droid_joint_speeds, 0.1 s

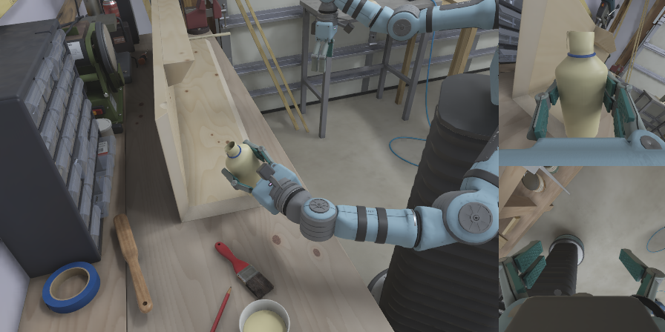R joints 70 0 46 0 -115 0, 553 -212 1126, 0 0 -100, 0 -100 0, 120. L joints 17 47 68 -48 42 -62, 556 407 1150, 90 -44 -2, -39 -81 43, 65. Torso joints 487. Camera 239 951 1635, 38 -69 -62, -90 -44 -6

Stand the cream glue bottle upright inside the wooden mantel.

[0.00, 0.00, 0.01, 0.00, 0.00, 0.00, 0.00, 0.53, -0.53, -0.10, -1.06, 0.07, -0.01, 0.49, 0.000]
